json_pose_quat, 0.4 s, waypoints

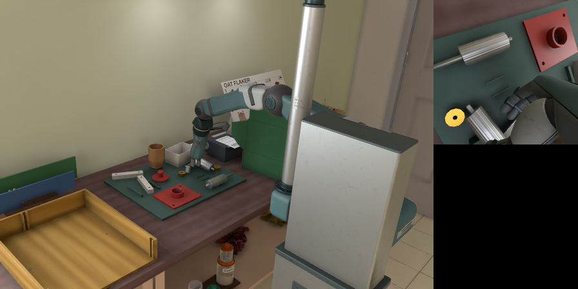R 134 713 870, 57 38 -73, -74 -16 -66, 45, tips 15 17 124, 21 77 126, 4 77 125. Base. Camera -958 -389 1613, 67 63 -40, 70 -71 5
{"arm": {"position": [0.134, 0.713, 0.870], "rotation": [0.345, -0.750, 0.550, -0.127], "gripper": 0.045, "thumb": [0.015, 0.017, 0.124], "index": [0.021, 0.077, 0.126], "middle": [0.004, 0.077, 0.125]}, "base": [0.000, 0.000, 0.000]}

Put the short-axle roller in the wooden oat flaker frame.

{"arm": {"position": [0.155, 0.727, 0.843], "rotation": [0.343, -0.743, 0.560, -0.132], "index": [0.021, 0.076, 0.125]}}
